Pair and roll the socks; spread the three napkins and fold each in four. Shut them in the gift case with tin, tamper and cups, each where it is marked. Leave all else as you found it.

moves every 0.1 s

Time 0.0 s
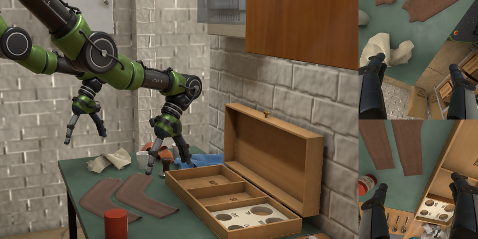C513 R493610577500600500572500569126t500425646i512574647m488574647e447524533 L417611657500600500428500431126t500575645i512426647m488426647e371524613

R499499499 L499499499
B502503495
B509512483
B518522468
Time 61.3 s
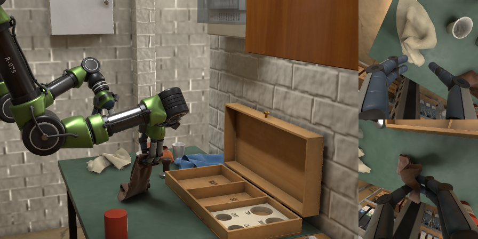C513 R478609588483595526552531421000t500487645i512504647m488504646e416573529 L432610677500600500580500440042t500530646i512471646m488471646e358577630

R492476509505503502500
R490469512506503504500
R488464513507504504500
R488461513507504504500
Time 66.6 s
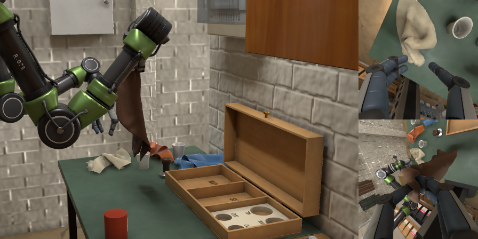C513 R467540599476574562526567430000t500487645i512504647m488503646e425569532 L432610677500600500580499440042t500530646i512471646m488471646e358577630

hold
hold
hold
hold
hold
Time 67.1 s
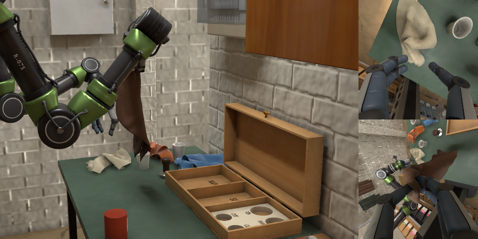C513 R467540599476574562526567430000t500487645i512504647m488503646e425569532 L432610677500600500580499440042t500530646i512471646m488471646e358577630

hold
hold
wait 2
R503500494500501500500
R507500488500504500500
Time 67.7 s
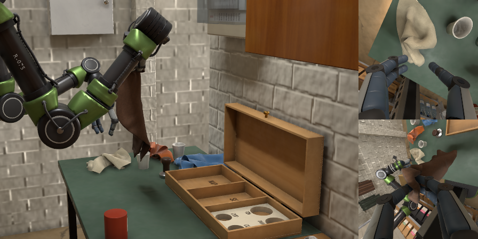C513 R468540599477575562526567430000t500487645i512504647m488503646e426569532 L432610677500600499580499440042t500530646i512471646m488471646e358577630

R512501480500507500500
R516502474500509500500
R519504470500510500500
R520505469500511500500
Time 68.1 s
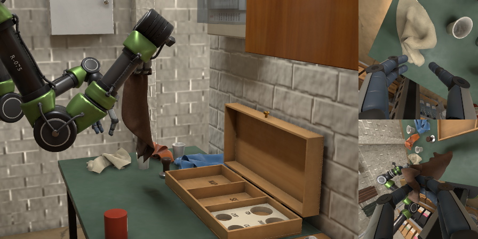C513 R474541590483574565518567428000t500487645i512504647m488503646e425570528 L432610677500600499580499440042t500530646i512471646m488471646e358577630

R520507469500512500500
R519509469500512500500
R519511469500512500500
R518513470500513499500
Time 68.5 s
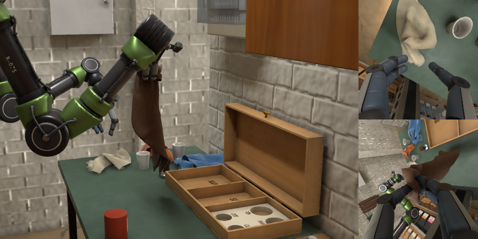C513 R481544580492574567508567426000t500487645i512504647m488503646e422572523 L432610677500600499580499440042t500530646i512471646m488471646e358577630

R517515470499513499500
R516516471499512500500
R516518473498512500500
R515521474498511500500
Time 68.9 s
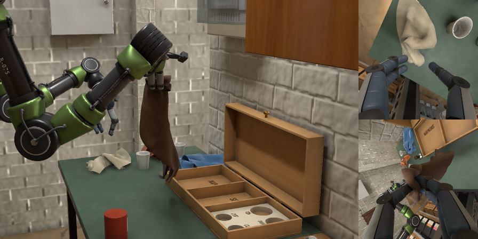C513 R487550570502575566497566425000t500487645i512504647m488503646e418573520 L432610677500600500580499440042t500530646i512471646m488471646e358577630

R513525476498511500500
R511527479498511500500
R505530485498510500500
R499532490498508500500
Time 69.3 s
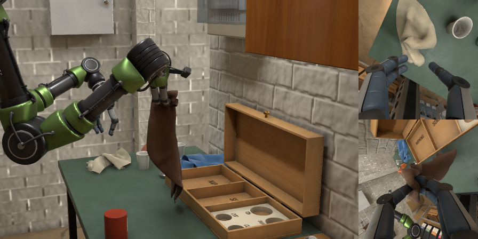C513 R491560564509576564488564424000t500487645i512504647m488503646e412575518 L432610677500600500580500440042t500530646i512471646m488471646e358577630

R490531495498505500500
R482530497498501500500
R476528499498499500500
R473527501497498500500
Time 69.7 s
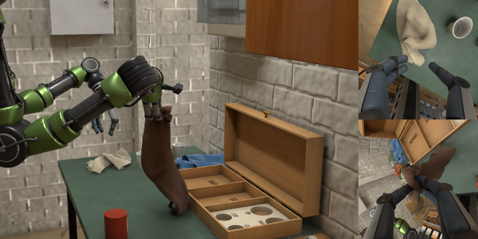C513 R485570563510578562486563423000t500488645i512504647m488503646e401577519 L432610677500600500580500440042t500530646i512471646m488471646e358577630

R473525506497495500500
R473524510497492500500
R474522515497490500500
R475520518497489500500
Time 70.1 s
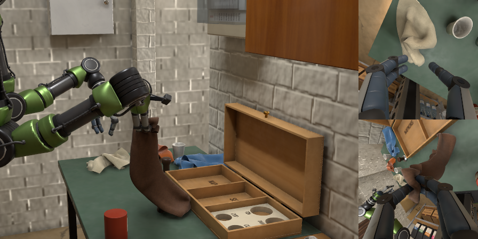C513 R476579567505580559494560420000t500488645i512504647m488503646e393577519 L432610677500600500580500440042t500530646i512471646m488471646e358577630

R475518521498489501500
R476517523498490501500
R477516525498490500500
R478515526498490500500
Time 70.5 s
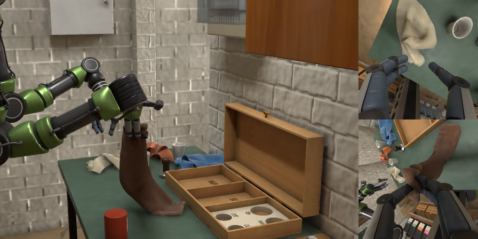C513 R468585575498582557503557418000t500488645i512504647m488503646e389578519 L432610677500600500580500440042t500530646i512471646m488471646e358577630

R479516527497490500500
R480516527497489500500
R480517527498489500500
R481517527498489499500
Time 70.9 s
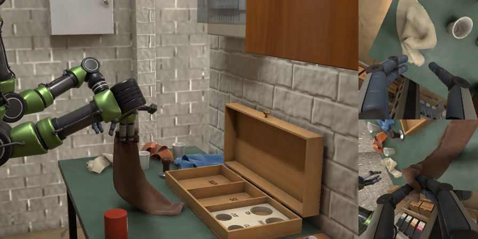C513 R462591584491584554513555417000t500488645i512504647m488503646e389578519 L432610677500600500580500440042t500530646i512471646m488471646e358577630

R482517528498490499500
R482516529497490499500
R483516529497490499500
R484515528497490499500
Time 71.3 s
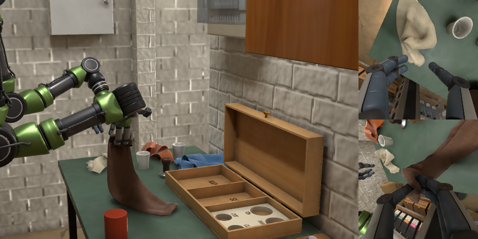C513 R456597594486586549524551418000t500488645i512504647m488503646e390578520 L432610677500600500580500440042t500530646i512471646m488471646e358577630

R486513525498491500500
R490510519499493500500
R494506512
hold
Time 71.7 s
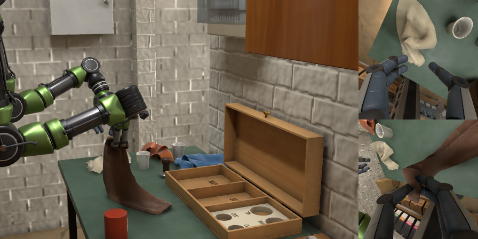C513 R453600601482587546530550419000t500488645i512504647m488503646e393577521 L432610677500600500580500440042t500530646i512471646m488471646e358577630

R498500501
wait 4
R499500500
R498503503499500499500
R496507508498500499500
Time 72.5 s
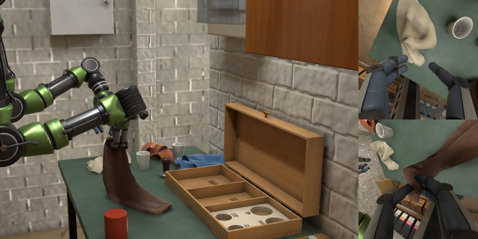C513 R453600601482587546530550419000t500488645i512504647m488503646e393577521 L432610677500600499580499440042t500530646i512471646m488471646e358577630

R493512515497501498500
R492517521496502498500
R491520524495502498500
R491521526495502498500
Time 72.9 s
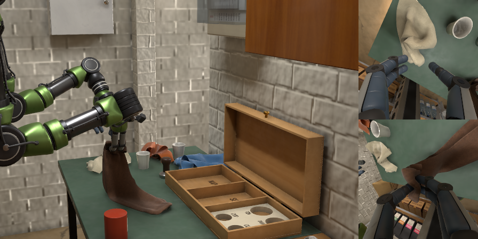C513 R450606607485589543530545416000t500488645i512504647m488503646e393577522 L432610677500600500580500440042t500530646i512471646m488471646e358577630

R491521526495502498500
R492520526495502498500
R492520526495502498500
R492520526494503497500
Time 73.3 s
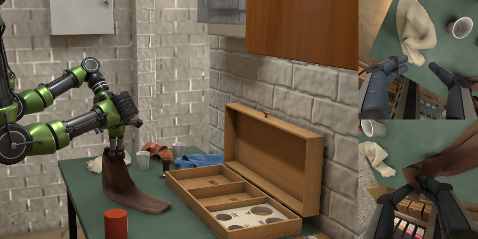C513 R448613616487592537529539413000t500488645i512504647m488503646e395577524 L432610677500600500580500440042t500530646i512471646m488471646e358577630

R491520527494503497500
R492519527493503497500
R492519527493503498500
R493520527493503498500
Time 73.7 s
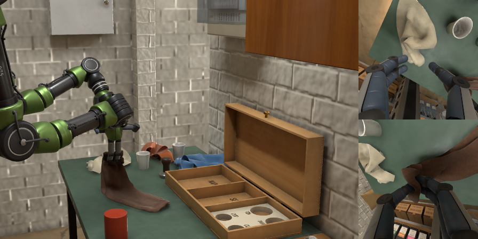C513 R446620626491595529527531409000t500488645i512504647m488503646e398577529 L432610677500600500580499440042t500530646i512471646m488471646e358577630

R493520527493503498500
R493520527492503497500
R493521526491503497500
R494521524490503497500
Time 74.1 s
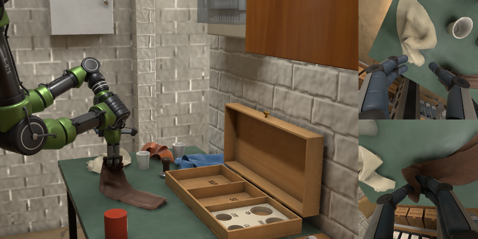C513 R444628635494598520524521405000t500488645i512504647m488503646e401575536 L432610677500600500580500440042t500530646i512471646m488471646e358577630

R495519520491502497500
R496514514493502497500
R498508508495501498500
hold
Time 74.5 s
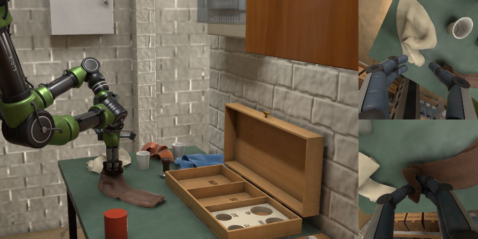C513 R442633641498599511522511403000t500488644i512504647m488503646e404573543 L432610678500600499580499440042t500530646i512471646m488471646e358577630

L499499498
hold
hold
hold
R500500497503500501500
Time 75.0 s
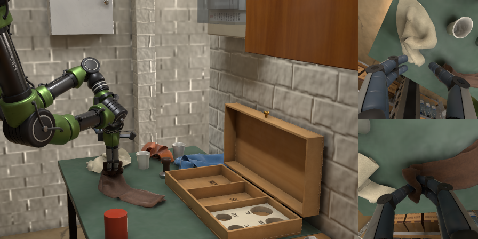C513 R443634641498599510522510403000t500488644i512504647m488503646e404573544 L431610677500600499580499440042t500530646i512471646m488471646e358577630

R501500494506500501500
R502500490509499502500
R503500487512498503500
R503500486514498504500
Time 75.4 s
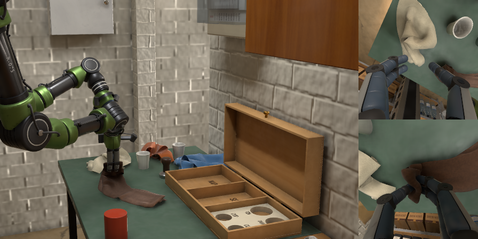C513 R443634638495598520523521405000t500488644i512504647m488503646e402574539 L431610677500600499580499440042t500530646i512471646m488471646e358577630

R503501485514498504500
R504501486514498503500
R503502486514499503500
R503504486515499504500
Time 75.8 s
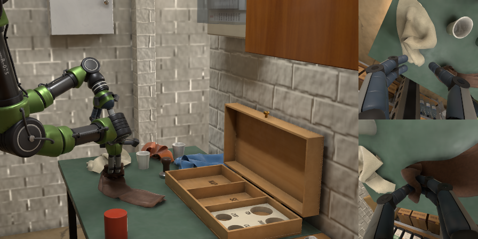C513 R444634634490593536524537410000t500488644i512504647m488503646e400576533 L431610677500600499580499440042t500530646i512471646m488471646e358577630

R503506486515499504500
R503509486515499504500
R503510487514499504500
R502510489512499503500m500483491
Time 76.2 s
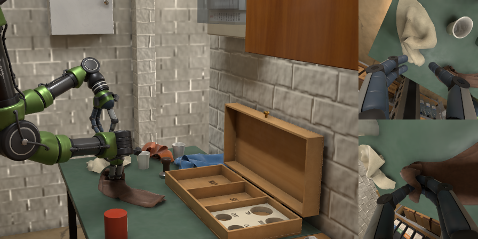C513 R445637630486585551523553418000t500488644i512504647m488503646e398577528 L431610677500600499580499440042t500530646i512471646m488471646e358577630

R501508491509499502500
R501505494506500501500
R500502497503500501500
hold
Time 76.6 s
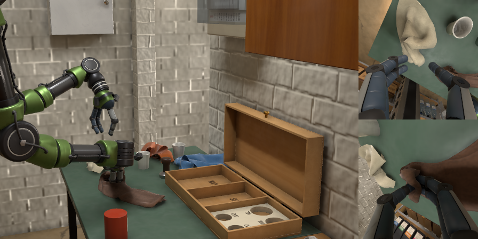C513 R446639629484581556522559422000t500488644i512504647m488503646e398577527 L432610677500600499580499440042t500530646i512471646m488471646e358577630

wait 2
Rt500520490i500484491m500486492 Lt500498500i500501500m500501500
Rt500507496i500499496m500500497 Lt500492498i500506499m500506499
Rt500491500i500515499m500516500 Lt500497499i500502500m500502500
Rt500486501i500518500m500519501 Lt500491498i500507499m500507499
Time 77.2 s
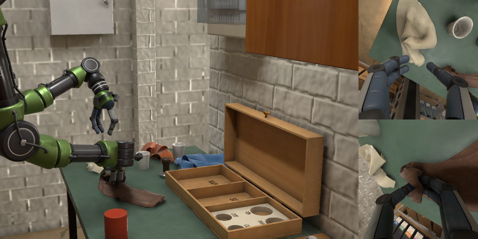C513 R446639629484581556522559422008t500486644i512511646m488510645e398577528 L431610677500600499580499440034t500526644i512474646m488474646e358577630

Rt500483502i500520501m500522502 Lt500502501i500500501m500500501
Rt500490501i500512501m500513501 Lt500502501
Rt500497500i500505500m500506500
Ri500502500 Li500499500
R499500499t500501500
R499499500
hold
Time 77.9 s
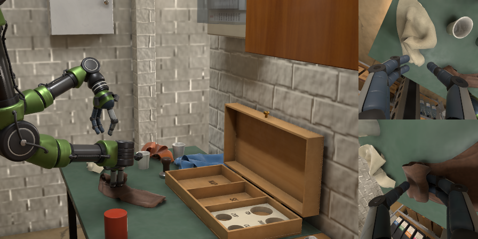C513 R446639629484581556522559422033t500474645i512524646m488524646e398577528 L431610677500600499580499440035t500527645i512474647m488475647e358577630

R499498501i500502501m500502501
R499498501
R498497502
R498497502i500501500
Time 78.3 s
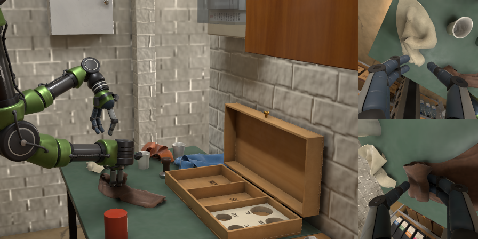C513 R446638629484581556522559422035t500474645i512526647m488526647e398577528 L432610677500600499580499440035t500527645i512474647m488475647e358577630

R498497503
R499497499i500499500m500499500
R501498493
R503499486
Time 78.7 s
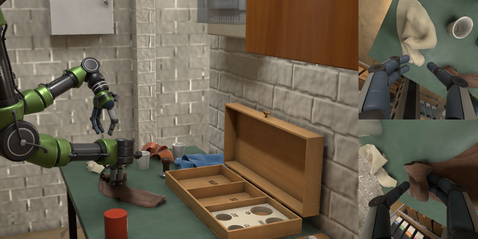C513 R446637629484581556522559422034t500474645i512525647m488525647e398577527 L432610677500600499580499440035t500527645i512474647m488475647e358577630

R505499482
R506497480
R506495478
R506492479499499499500 L499500499500501500500
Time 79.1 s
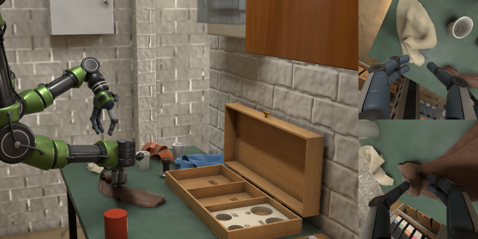C513 R448636622484581557522559422034t500474645i512525647m488525647e396577525 L431610677500600499580499440035t500527645i512474647m488475647e358577630

R508488481497498499500 L499501497500503500500
R511483481493497498500 L499502494500505500500
R517478477490495497500 L500504490500508500500
R521475472488494496500 L501506486500510500500
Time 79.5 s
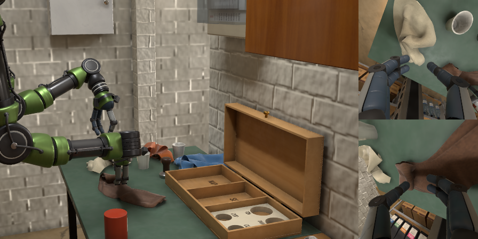C513 R452631615484585549527552419034t500474645i512525647m488525647e396577524 L432611675500600499576500435035t500527645i512474647m488475647e357577629

R525475469487494495500 L502507483499512499500
R526477467487494495500 L504508479499513499500
R527479466487495495500 L505508475498514498500
R528481466487495495500 L507510472498515498500
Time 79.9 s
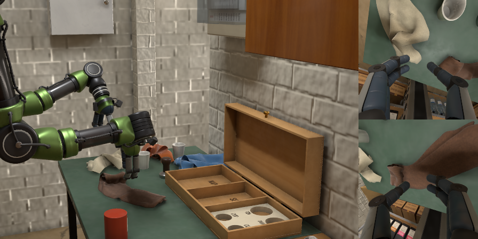C513 R461623604486593535535538414034t500474645i512525647m488525647e399577525 L433614668501600498565498424035t500527645i512474647m488475647e357577628

R529483466487495495500 L508511468497515498500
R529485466487495495500 L510512465496515498500
R530488466488495495500 L511513462496515497500
R530491466489495495500 L512513460495516497500
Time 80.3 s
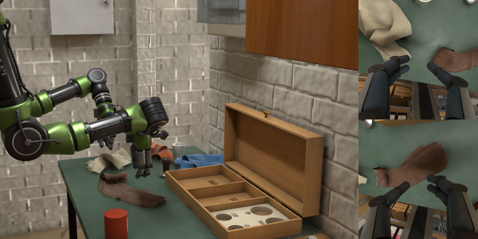C513 R471619592490597521542523412034t500474645i512525647m488525647e405576527 L437619656503600494550493414035t500527645i512474647m488475647e356577627

R530493467490494495500 L513514458494515497500
R528495469492494496500 L514514458494514497500
R526496472493495497500 L514515457494514497500
R523497476494496497500 L512514461495512498500
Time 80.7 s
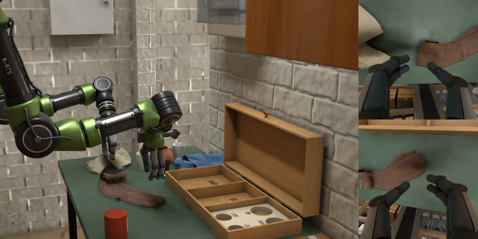C513 R481618582494599512548513413034t500474645i512525647m488525647e412574528 L442624642504599487534486407035t500527645i512474647m488475647e357577626

R518498481495496497500 L510511467495510498500
R512499487496497498500 L507507477
L503503488498503499500
L501501495
